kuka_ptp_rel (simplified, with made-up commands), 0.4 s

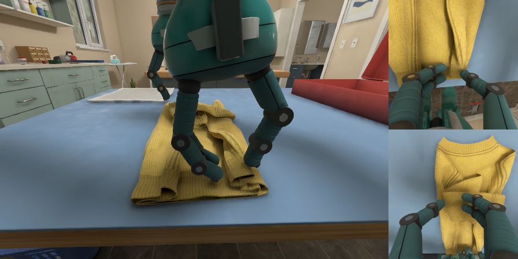R joints 121 30 -80 71 -83 88 -27, 550 41 61, 0 -1 -100, 9 -100 1, 32, tips 0 -25 145, 12 24 147, -12 24 146. L joints 111 40 -75 126 -95 78 23, 330 -42 32, -1 -20 -98, 3 -98 20, 26, tips 0 22 145, 12 -21 146, -12 -21 146. Torso joints 374. Base. Head 0 24. Camera 186 0 131, 91 0 -41, 0 -100 0

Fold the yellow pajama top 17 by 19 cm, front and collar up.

R: PTP_REL {A1 0.09, A2 -0.24, A3 0.03, A4 -0.26, A5 0.03, A6 0.05, A7 -0.01}
R: GRIP(30.3)
R: SET_middle({middle_x 0.0, middle_y -1.4, middle_z 0.2})
L: PTP_REL {A1 1.24, A2 -0.20, A3 -0.67, A4 -0.09, A5 1.82, A6 2.60, A7 0.29}
L: GRIP(24.6)
